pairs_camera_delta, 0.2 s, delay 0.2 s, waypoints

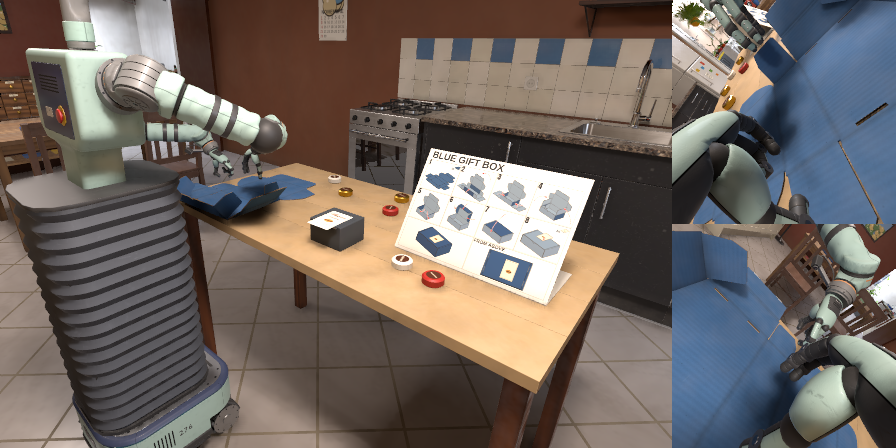R -299 -183 1475, -4 90 44, -74 -33 59, 70, tips 13 -2 105, 18 80 105, 3 81 105. L -448 -186 1651, 10 93 35, -89 -7 45, 29, tips 13 -11 90, 13 -68 92, 5 -37 62. Base. Camera 545, 1 -91 -41

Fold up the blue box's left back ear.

R: position x=+80 y=+21 z=-45 rotation rx=+0.0 ry=-3.0 rz=-1.3 grip=-1 thumb thumb_x=-1 thumb_y=+0 thumb_z=+0 index index_x=+0 index_y=+1 index_z=-1 middle middle_x=+0 middle_y=-1 middle_z=+0 | L: position x=+0 y=+0 z=-1 rotation rx=+0.1 ry=+0.0 rz=+0.0 grip=-1 thumb thumb_x=+0 thumb_y=+0 thumb_z=+0 index index_x=-1 index_y=+1 index_z=+0 middle middle_x=+0 middle_y=+0 middle_z=-1 | base forward=+0 left=+0 turn_left=+0.0
